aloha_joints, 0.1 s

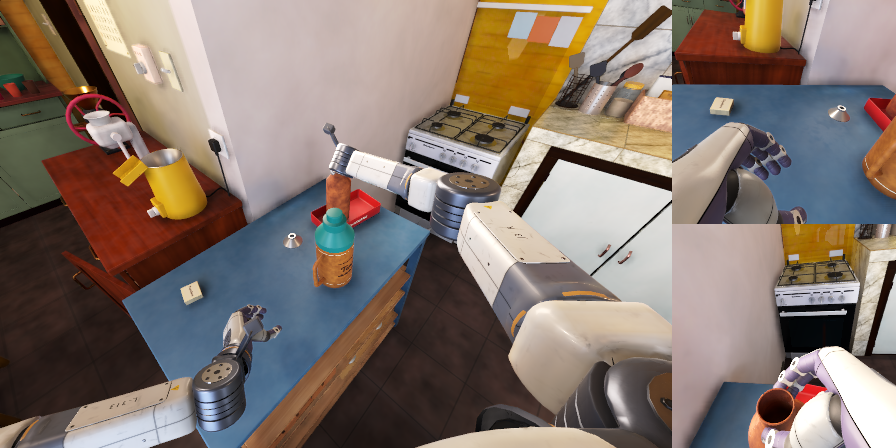R joints 78 26 -87 46 32 -51 129, 850 -323 1000, 65 22 -73, 32 -95 0, 35, tips 16 21 124, 24 71 126, 7 71 125, -10 43 56, -22 42 51. L joints 51 36 -99 121 -10 -74 149, 465 11 882, 34 -62 -71, -88 -48 0, 44, tips 15 -17 124, 21 -76 125, 4 -76 125, -13 -77 121, -28 -79 109. Torso joints 753. Base. Head -21 43. Camera 128 -30 1470, 68 -26 -68, -36 -93 0
[0.895, 0.620, -1.721, 2.104, -0.177, -1.287, 2.593, 0.46, 0.015, -0.017, 0.124, 0.021, -0.076, 0.125, 0.004, -0.076, 0.125, -0.013, -0.077, 0.121, -0.028, -0.079, 0.109, 1.356, 0.459, -1.523, 0.800, 0.562, -0.897, 2.259, 0.36, 0.016, 0.021, 0.124, 0.024, 0.071, 0.126, 0.007, 0.071, 0.125, -0.010, 0.043, 0.056, -0.022, 0.042, 0.051, 0.753, 0.000, 0.000, 0.000, -0.368, 0.747]

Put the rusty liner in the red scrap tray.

[0.894, 0.620, -1.722, 2.105, -0.178, -1.288, 2.593, 0.46, 0.015, -0.017, 0.124, 0.021, -0.076, 0.125, 0.004, -0.076, 0.125, -0.012, -0.077, 0.121, -0.027, -0.078, 0.110, 1.329, 0.448, -1.520, 0.779, 0.538, -0.876, 2.280, 0.21, 0.019, 0.044, 0.118, 0.022, 0.058, 0.123, 0.006, 0.060, 0.121, -0.010, 0.043, 0.056, -0.022, 0.042, 0.051, 0.754, 0.000, 0.000, 0.000, -0.367, 0.747]
